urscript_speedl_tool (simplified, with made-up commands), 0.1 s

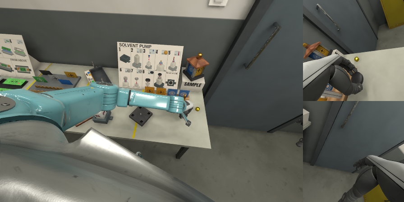R 603 474 187, 0 100 0, 63 0 78, 96, tips 15 -12 123, 24 105 124, 6 106 125. L 187 613 351, 2 100 2, -73 3 -69, 34, tips 15 -23 124, 24 -72 126, 6 -72 125. Base. Camera 677, 0 81 59, 100 0 0

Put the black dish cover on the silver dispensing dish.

right: speedl(in_tool([0.000, 0.000, 0.000, 0.00, 0.00, 0.00]), a=5)
right: rq_move(0)
right: set_thumb([0.000, 0.000, 0.000])
right: set_index([0.000, 0.000, 0.000])
right: set_middle([0.000, 0.000, 0.000])
left: speedl(in_tool([-0.127, 0.125, -0.152, 0.00, 0.00, 0.00]), a=5)
left: rq_move(203)
left: set_thumb([0.000, 0.000, 0.000])
left: set_index([0.000, 0.000, 0.000])
left: set_middle([0.000, 0.000, 0.000])
set_base([0.000, 0.000, 0.00])
